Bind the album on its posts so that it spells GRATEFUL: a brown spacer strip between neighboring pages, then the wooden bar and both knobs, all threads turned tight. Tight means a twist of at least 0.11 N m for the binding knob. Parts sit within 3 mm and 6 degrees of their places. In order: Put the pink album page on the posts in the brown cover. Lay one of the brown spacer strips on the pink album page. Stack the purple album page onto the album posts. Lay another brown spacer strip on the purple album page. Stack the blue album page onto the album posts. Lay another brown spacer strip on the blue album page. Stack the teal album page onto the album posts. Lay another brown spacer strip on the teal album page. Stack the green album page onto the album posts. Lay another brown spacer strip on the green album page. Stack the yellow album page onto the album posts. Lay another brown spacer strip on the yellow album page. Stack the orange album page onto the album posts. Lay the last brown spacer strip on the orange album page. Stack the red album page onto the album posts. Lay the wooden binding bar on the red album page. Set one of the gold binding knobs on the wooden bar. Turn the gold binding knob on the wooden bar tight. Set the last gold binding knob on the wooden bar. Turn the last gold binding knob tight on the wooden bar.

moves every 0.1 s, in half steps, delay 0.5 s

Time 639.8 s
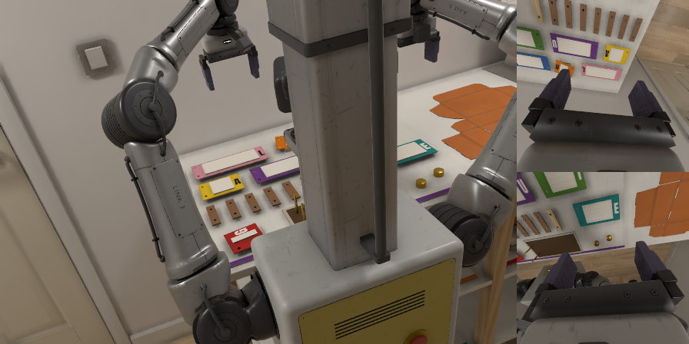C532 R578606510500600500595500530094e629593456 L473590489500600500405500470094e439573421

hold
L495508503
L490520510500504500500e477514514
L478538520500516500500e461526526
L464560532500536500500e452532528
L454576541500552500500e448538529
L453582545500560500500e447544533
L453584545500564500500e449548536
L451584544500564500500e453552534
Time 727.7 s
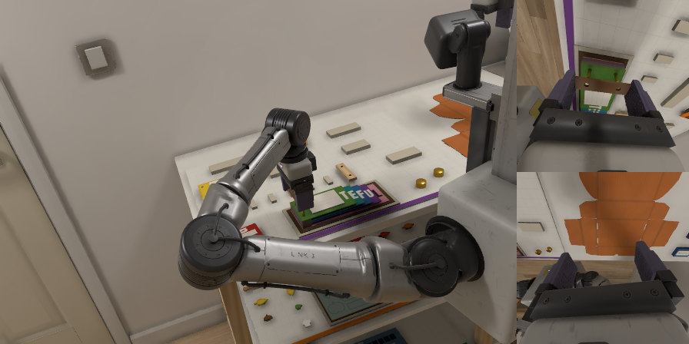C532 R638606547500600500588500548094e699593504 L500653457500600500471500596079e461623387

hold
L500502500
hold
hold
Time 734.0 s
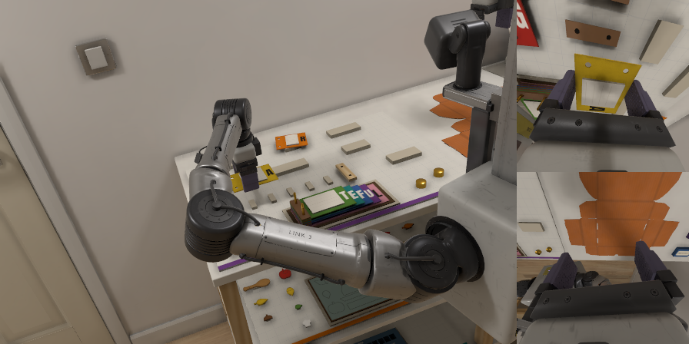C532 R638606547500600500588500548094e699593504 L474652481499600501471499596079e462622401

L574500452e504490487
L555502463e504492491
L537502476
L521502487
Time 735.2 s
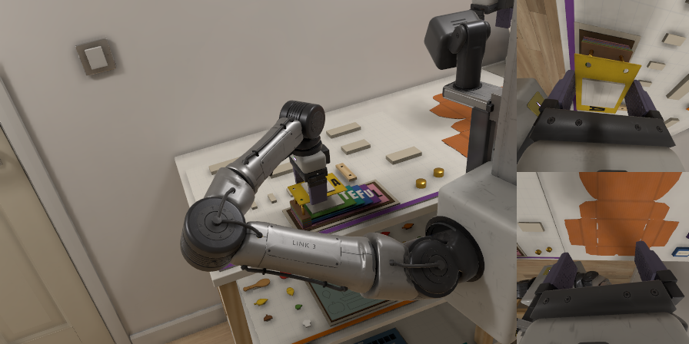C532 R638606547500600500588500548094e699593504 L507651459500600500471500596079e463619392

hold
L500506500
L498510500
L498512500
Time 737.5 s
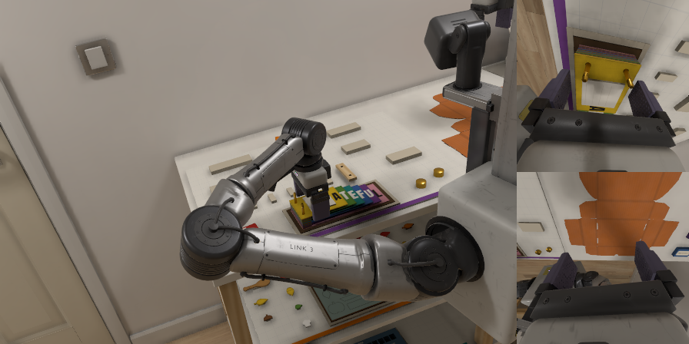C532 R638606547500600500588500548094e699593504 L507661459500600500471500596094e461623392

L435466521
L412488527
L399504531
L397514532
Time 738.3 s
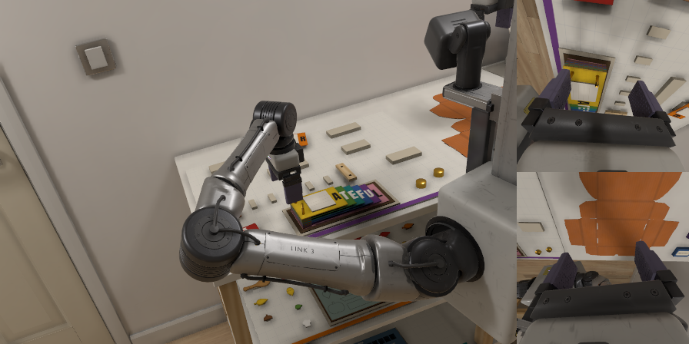C532 R638606547500600500588500548094e699593504 L488651465500600500471500596094e461624390

L444520518
L468512510
L485510505
L496510501
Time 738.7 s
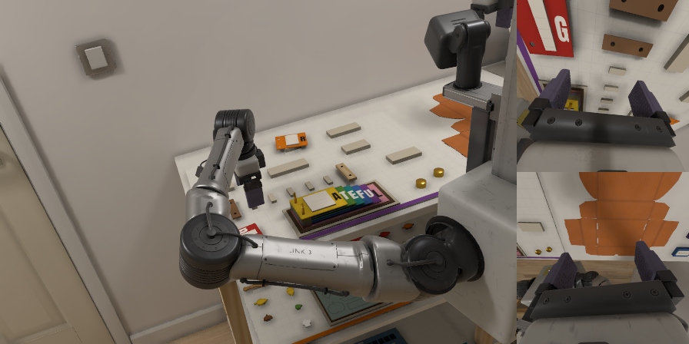C532 R638606547500600500588500548094e699593504 L466656471501600500471500596094e460627392

L500508500
hold
hold
hold
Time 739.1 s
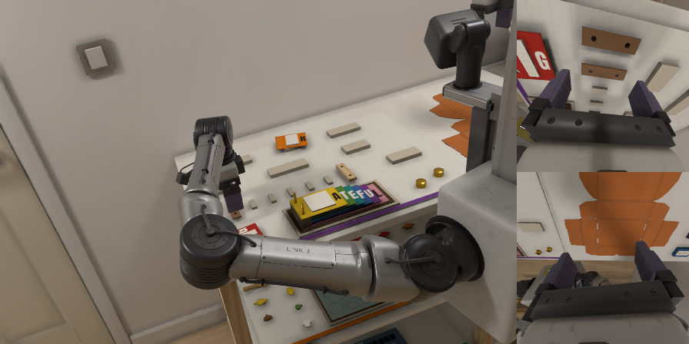C532 R638606547500600500588500548094e699593504 L458659474500600500471500596094e459629393

L502516500
L502532500
L500534500
L500526500
L500514502
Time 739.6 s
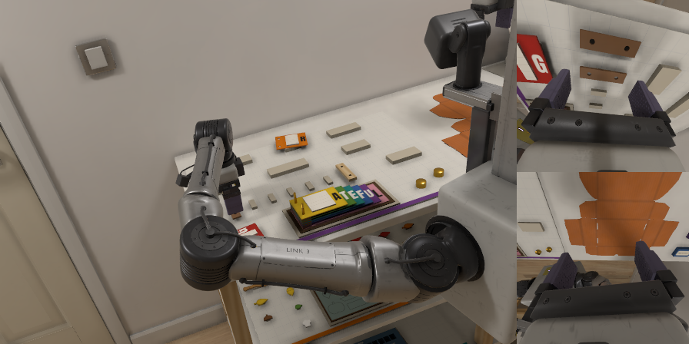C532 R638606547500600500588500548094e699593504 L458660474500600500471500596094e459629393

L500506500
hold
L500500500500500500479
hold
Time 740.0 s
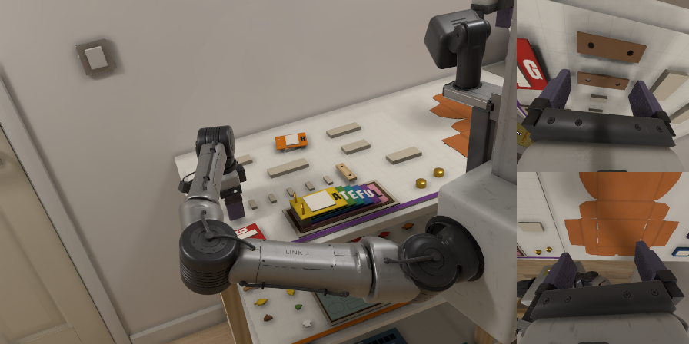C532 R638606547500600500588500548094e699593504 L458666474500600500470500596094e458632393

hold
hold
hold
hold
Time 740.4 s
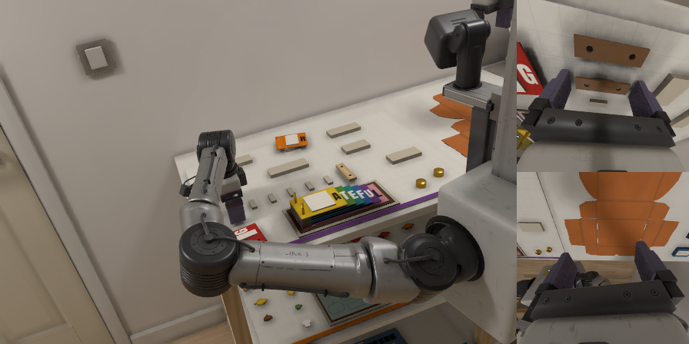C532 R638606547500600500588500548094e699593504 L458668474500600500470500596094e458632393

L500498500
L500486500
L504472499500500500490e504486501
L522462492e505482495
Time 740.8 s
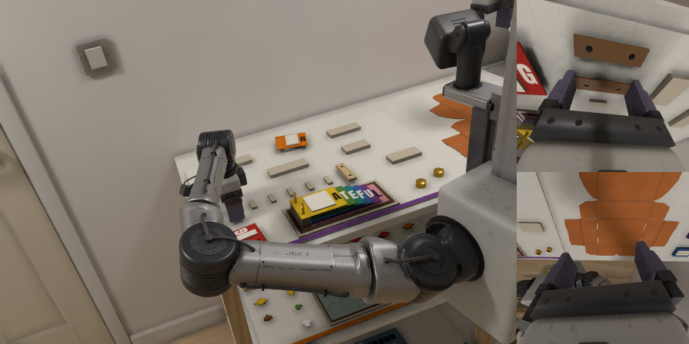C532 R638606547500600500588500548094e699593504 L458667474500600500471500596079e458632393

L542458483e506480489
L562460472
L579464465
L588468463
L588470461
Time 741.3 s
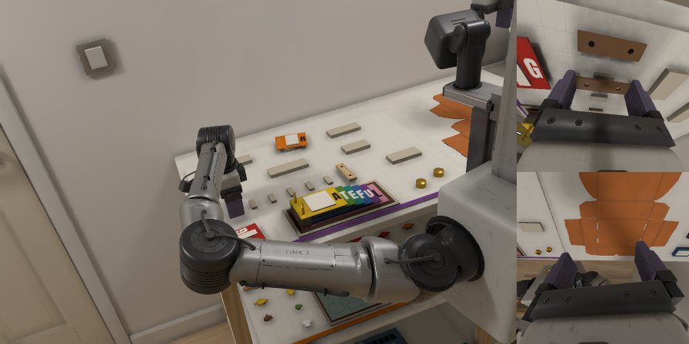C532 R638606547500600500588500548094e699593504 L460662473500600500471500596079e459630392

L588476461
L586484463e508480491
L570492470e507480493
L553498477
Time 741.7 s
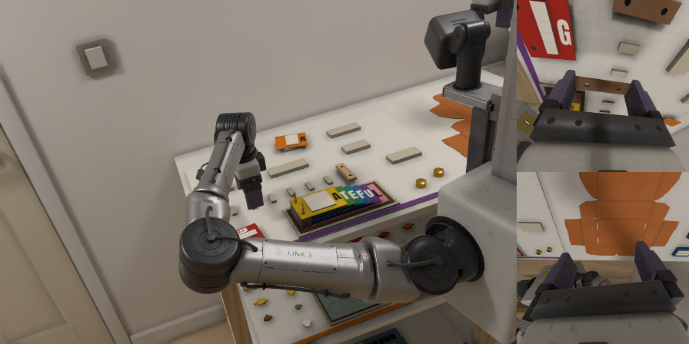C532 R638606547500600500588500548094e699593504 L476654466499600500471499596079e460627389

L535502486
L520502491
L509502495
L502504498
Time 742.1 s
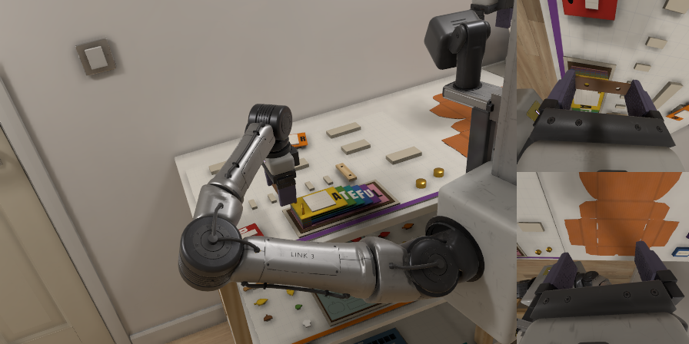C532 R638606547500600500588500548094e699593504 L494650459499600500471499596079e461623387

L500506500
L500506502
hold
L500502500
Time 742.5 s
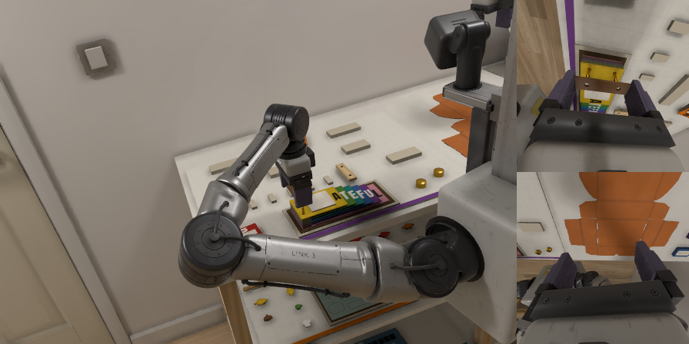C532 R638606547500600500588500548094e699593504 L500651457500600500471500596079e462622387

hold
hold
hold
L500504500
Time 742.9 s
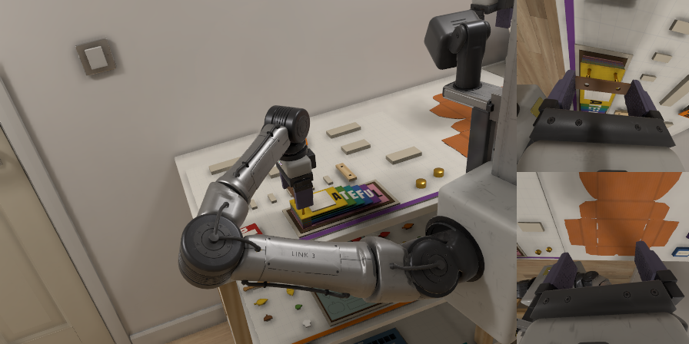C532 R638606547500600500588500548094e699593504 L500652457500600500471500596079e461623387

L500510500
L500512500
L500512500
L498522500
L498530500
L500528500
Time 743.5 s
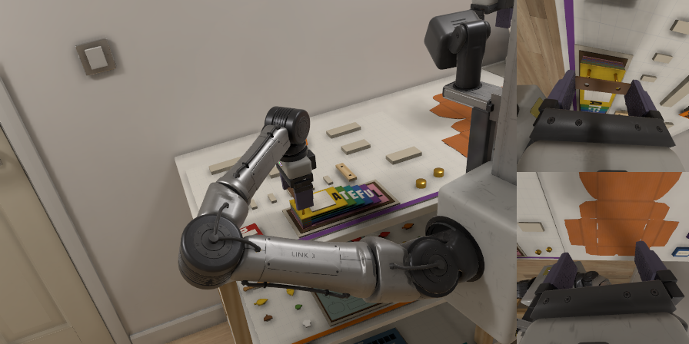C532 R638606547500600500588500548094e699593504 L500653457500600500470500596079e461623387

L502520500
L500510500
hold
hold
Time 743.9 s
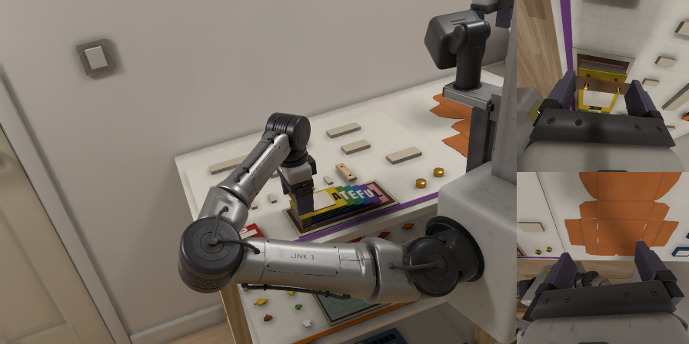C532 R638606547500600500588500548094e699593504 L499657457500600500470500596079e460625386

hold
hold
L500500500500500500515
hold
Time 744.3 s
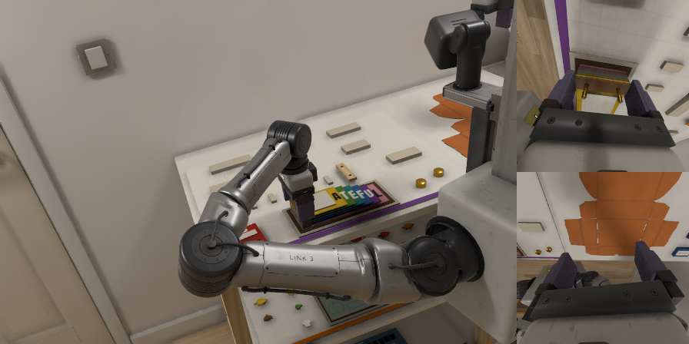C532 R638606547500600500588500548094e699593504 L499660457500600500471500596079e460627386

hold
hold
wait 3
L500488502
L502472502
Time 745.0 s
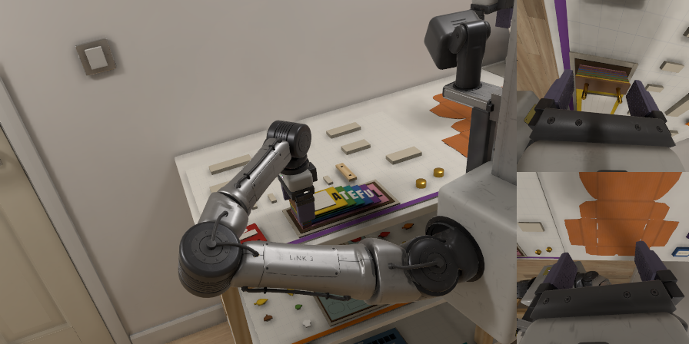C532 R638606547500600500588500548094e699593504 L499660457500600500471500596093e460627386

L501460518500502500500
L499456540e512462535
L496466570500504500500
L497486595500508500500
L497500607500510500500
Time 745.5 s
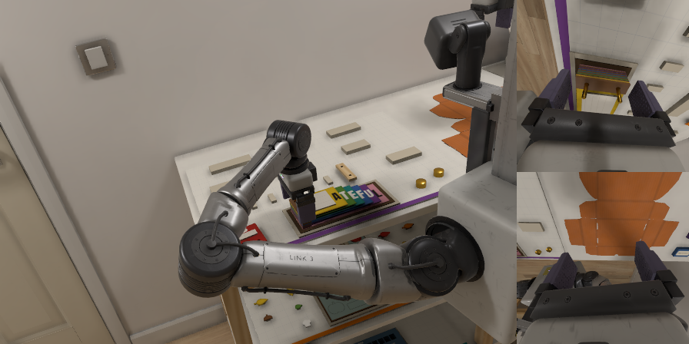C532 R638606547500600500588500548094e699593504 L499658457500600500470500596094e460626387

L496504611500510500500e522480593
L496508611502512500500e526484592
L496512611502512500500e528494592
L496516611502510500500e532502593
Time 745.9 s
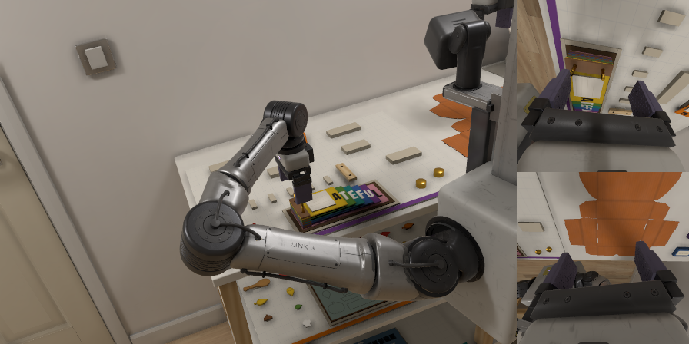C532 R638606547500600500588500548094e699593504 L499650468500600500473500596094e463618399

L496516611502510500500e536506594
L496516611500512500500e542510595
L496516611502512500500e548514596
L494518611502510500500e554518595
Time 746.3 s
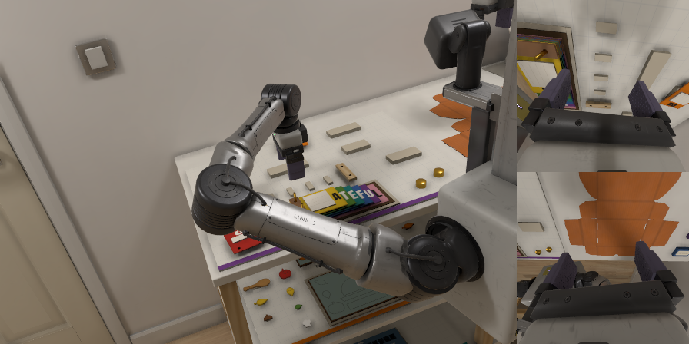C532 R638606547500600500588500548094e699593504 L498651492500600500482500598094e468615420

L494516611502510500500e564522597
L496516605502510502500e573526594
L497514595502508502500e578530589
L497512573e569526569
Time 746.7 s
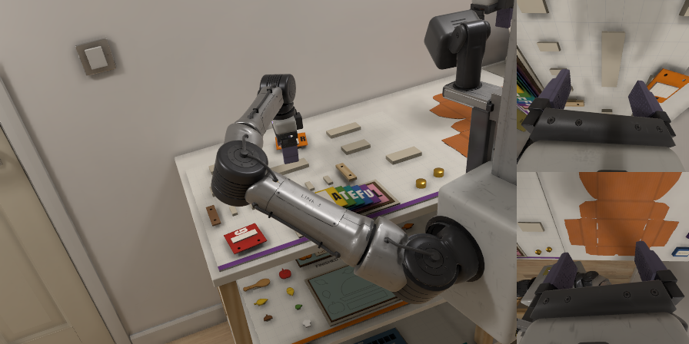C532 R638606547500600500588500548094e699593504 L497654517501600499490501599094e477617441

L498508546
L498508522
L499510506
L498508500
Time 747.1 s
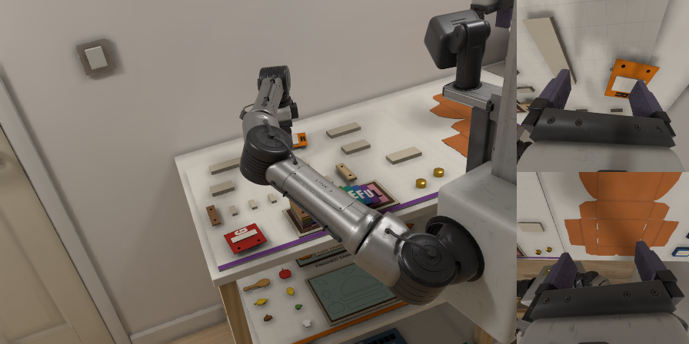C532 R638606547500600500588500548094e699593504 L495658540500600499497501600094e493623462

L498504500
hold
hold
L510502500
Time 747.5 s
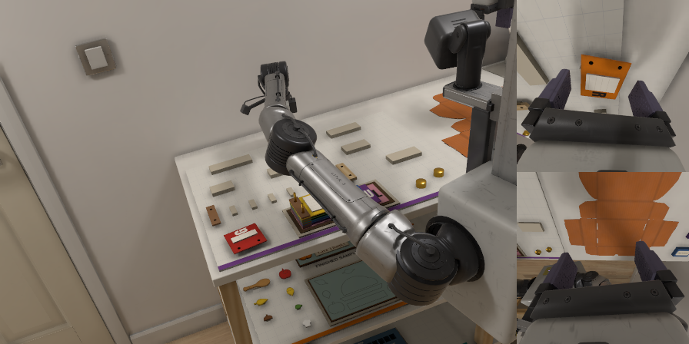C532 R638606547500600500588500548094e699593504 L495660549500600500498500600094e499626468

L524504500
L542504501
L555508502
L544518502
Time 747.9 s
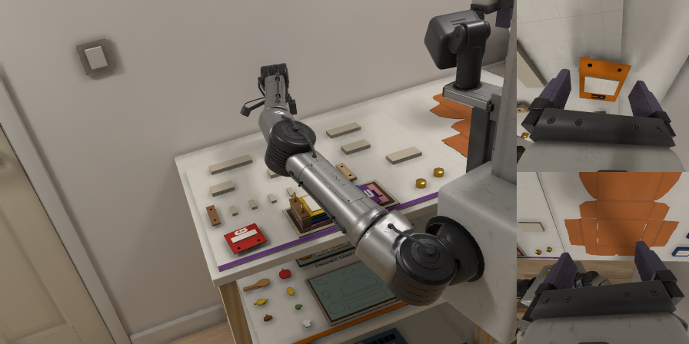C532 R638606547500600500588500548094e699593504 L495660549500600500498500600094e499626468

L528526501
L512524500
L502518498
L500510500
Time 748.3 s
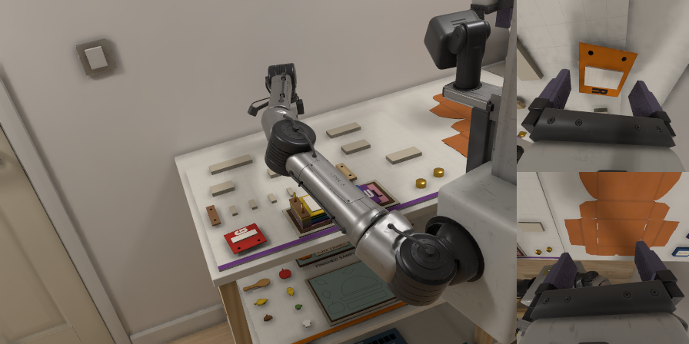C532 R638606547500600500588500548094e699593504 L503662549500600500498500600094e499626468

L500504500
hold
L500500500500500500480
hold
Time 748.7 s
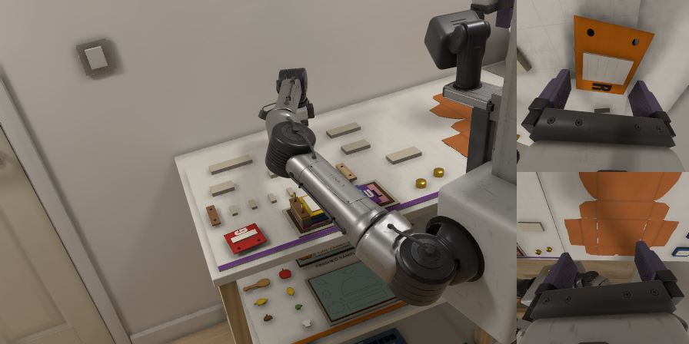C532 R638606547500600500588500548094e699593504 L507667549500600500498500600094e499628468

hold
hold
hold
hold
L498498500
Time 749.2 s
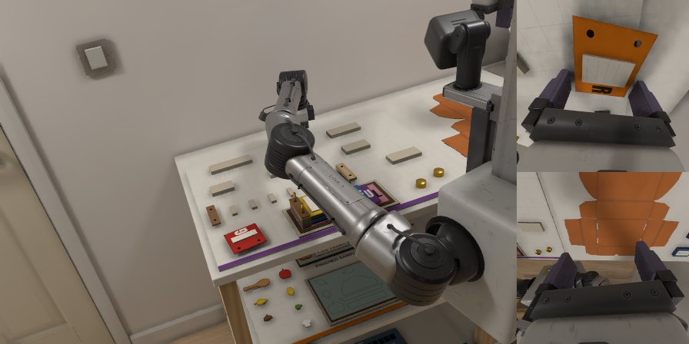C532 R638606547500600500588500548094e699593504 L507667549500600500498500600094e498628468

L498484498500500500492e504486499
L499470492e501478492
L503468470e478474474
L504472444500498500500e452470451
L505476416498494500500e437466432
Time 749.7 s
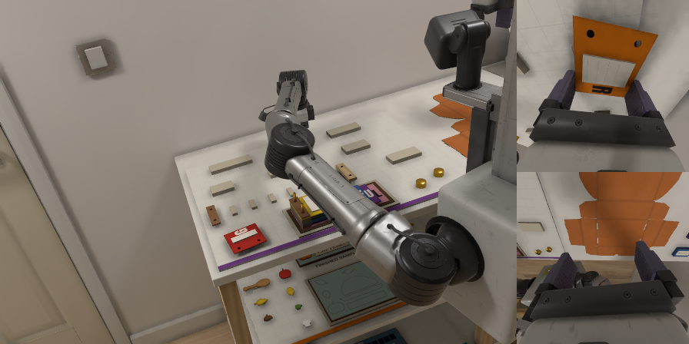C532 R638606547500600500588500548094e699593504 L507667549500600500498500600079e498628468

L508478398498490498500e431468421
L509480392498490498500e436472415
L509480392498488500500e444476415
L509482394498488500500e452480418
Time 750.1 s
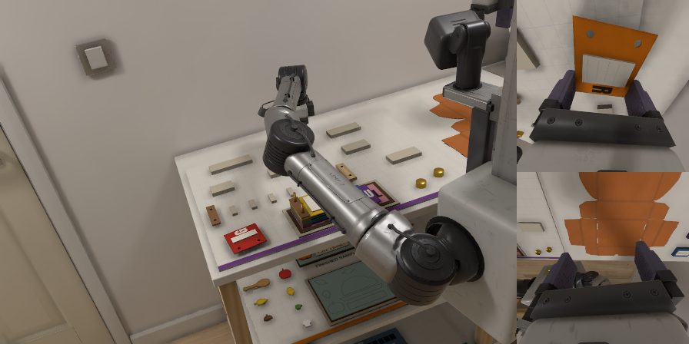C532 R638606547500600500588500548094e699593504 L508661545499600501498499600079e494622462

L509480394500488500500e458482417
L509480392498488500500e462484416
L509482392498488500500e466488417
L509484392498490500500e470492417
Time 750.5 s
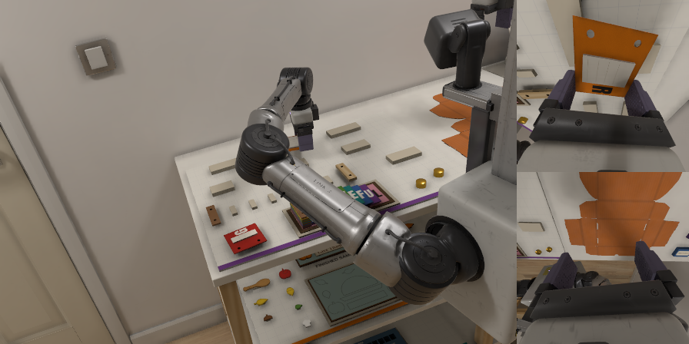C532 R638606547500600500588500548094e699593504 L509657523500600500491500600079e480616444

L509488392498490498500e472498416
L507492392498488498500e475502414
L509498394498488500500e478506419
L508500410e484510432
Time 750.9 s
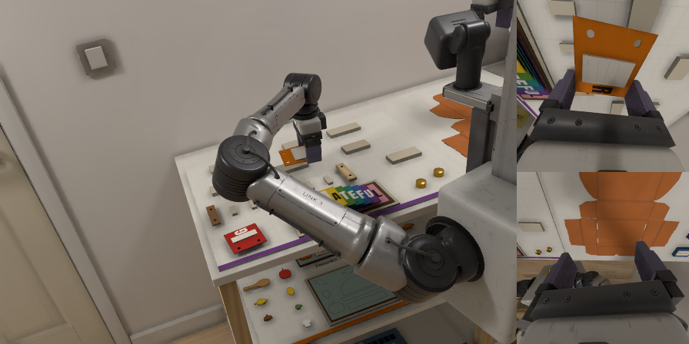C532 R638606547500600500588500548094e699593504 L512652499499600500482499598079e472612426

L506500430500496500500e489510447
L504502454
L500502476
L500504490
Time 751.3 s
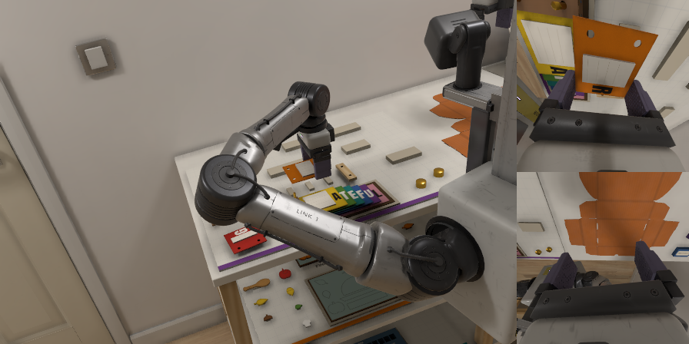C532 R638606547500600500588500548094e699593504 L514650476500600500473500596079e467612407

L500506498
L500506500
L500504500
L500502500
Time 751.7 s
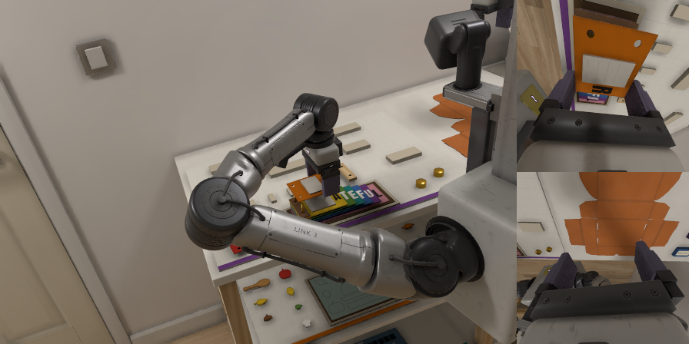C532 R638606547500600500588500548094e699593504 L515651462500600501470499596079e465614398

L500502500
hold
hold
hold
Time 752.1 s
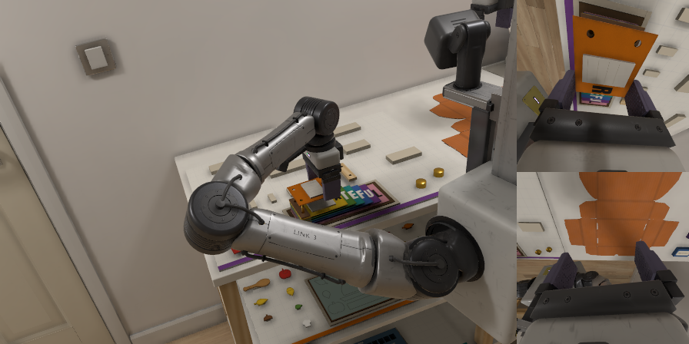C532 R638606547500600500588500548094e699593504 L515652462500600500471500596079e464615398

L500506502500500502500
L502512502499500504500
L502512500
L502510500
L500518500
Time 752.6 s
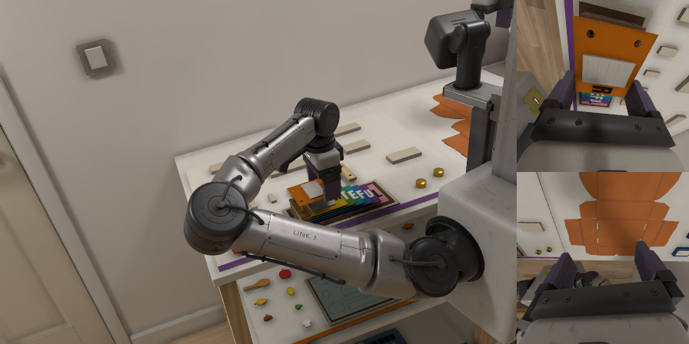C532 R638606547500600500588500548094e699593504 L515652461500600500471500596079e464615398

L500526500
L500526500
L500518500
L500510500
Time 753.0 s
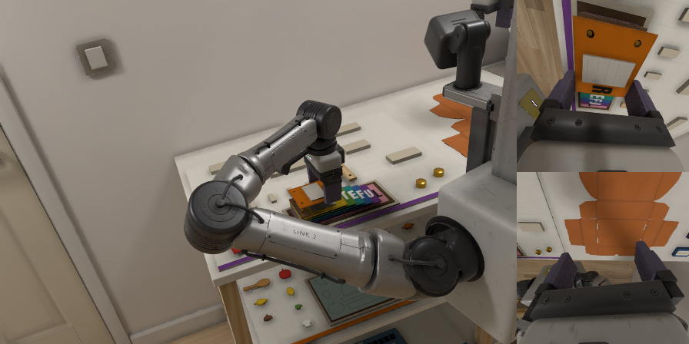C532 R638606547500600500588500548094e699593504 L515654462498600500470500596079e464615399

hold
hold
L500500500500500500515
hold
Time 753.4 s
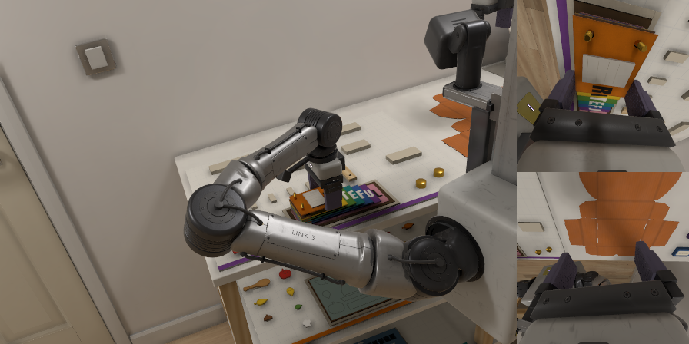C532 R638606547500600500588500548094e699593504 L515659462498600500471500596079e463618400

hold
hold
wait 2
L500498500
L500486500
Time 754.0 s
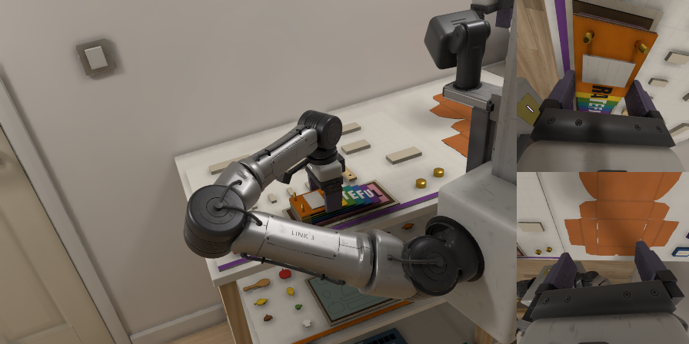C532 R638606547500600500588500548094e699593504 L515660462499600500471500596086e463618400

L496472499
L481460503e505486485
L462458505
L436472507
L415488511
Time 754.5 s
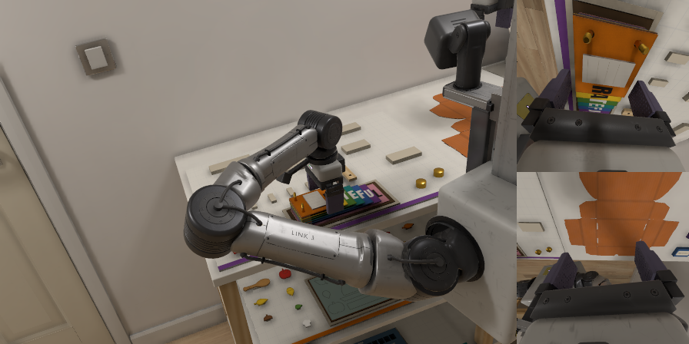C532 R638606547500600500588500548094e699593504 L515659462499600500470500596094e463617400

L402498513
L400502513
L400508515500500500500e492524478
L400512515e493520482
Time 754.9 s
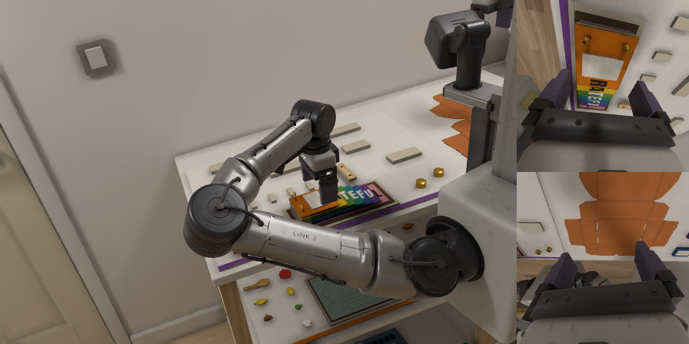C532 R638606547500600500588500548094e699593504 L510651462499600500471500596094e463617395

L400518513e494520489
L400522513500500500500
L400522515
L402522515
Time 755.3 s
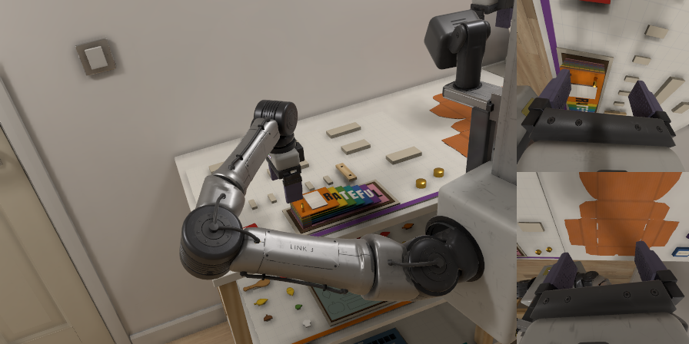C532 R638606547500600500588500548094e699593504 L488651465499600500471500596094e461624390

L412520513
L425518511
L448512509
L469508505
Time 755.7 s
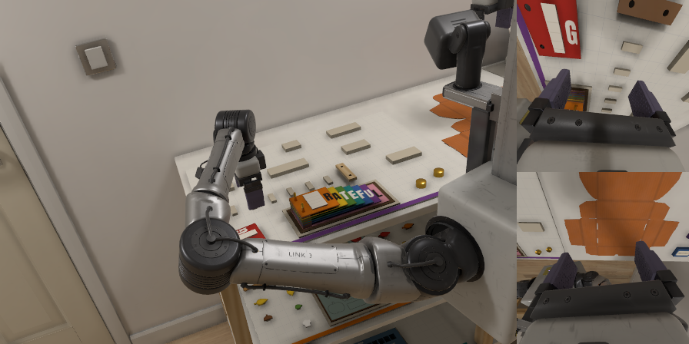C532 R638606547500600500588500548094e699593504 L466655467500600500471500596094e459629389

L486508501
L496510501500500500500e500498498
L500508502e500498498
Le500500498
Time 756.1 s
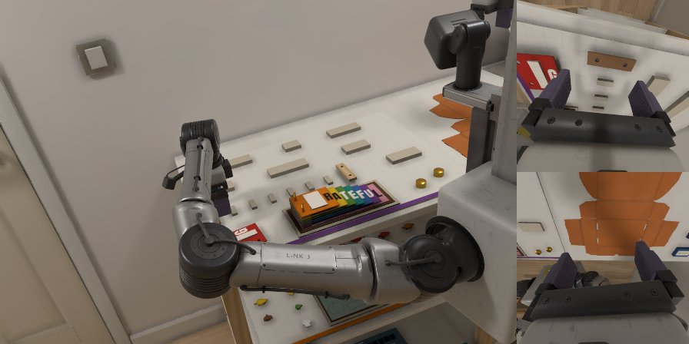C532 R638606547500600500588500548094e699593504 L448659469500600500470500596094e459631391

L500502500
hold
hold
L502516500
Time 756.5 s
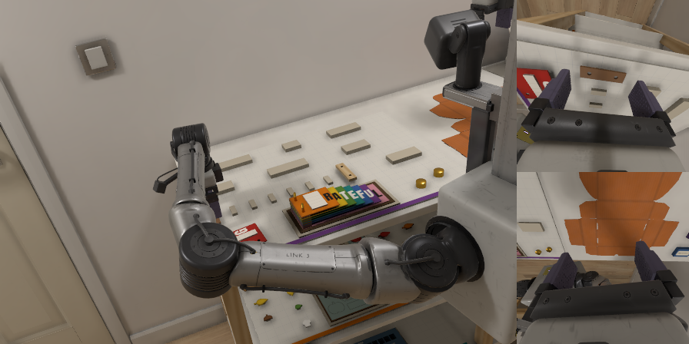C532 R638606547500600500587500548094e699593504 L445660470500600500471500596094e458631391

L502530500
L500532500
L500526500
L500516500
hold
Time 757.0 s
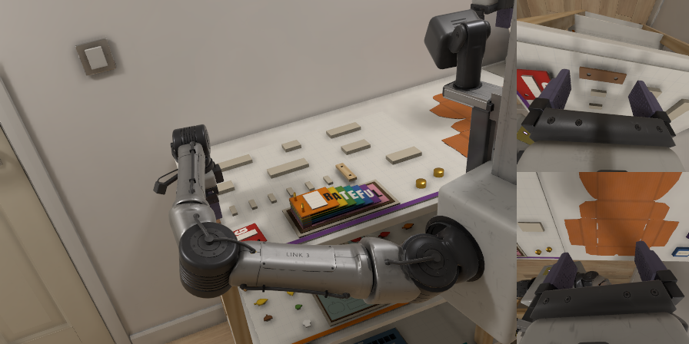C532 R638606547500600500588500548094e699593504 L445662470500600500471500596094e458632391

hold
L500500500500500500479
hold
hold
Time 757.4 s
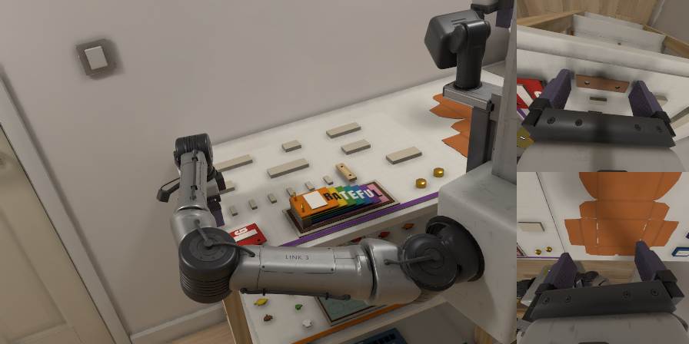C532 R638606547500600500588500548094e699593504 L445667470500600500471500596094e458634390

hold
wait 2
L502496500
L502486500
L504474499
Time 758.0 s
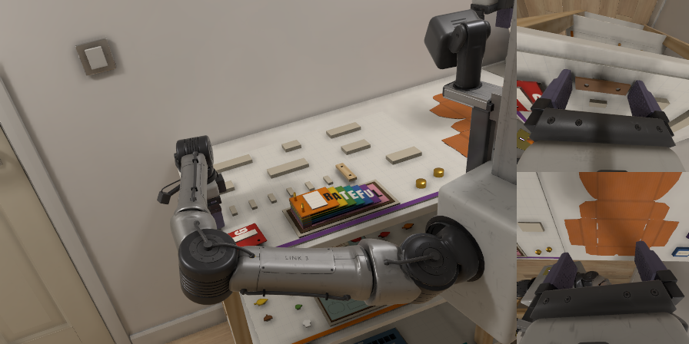C532 R638606547500600500588500548094e699593504 L445668470500600500471500596081e458634390

L519466495500500500490
L541462489e506480489
L566466481
L585472477
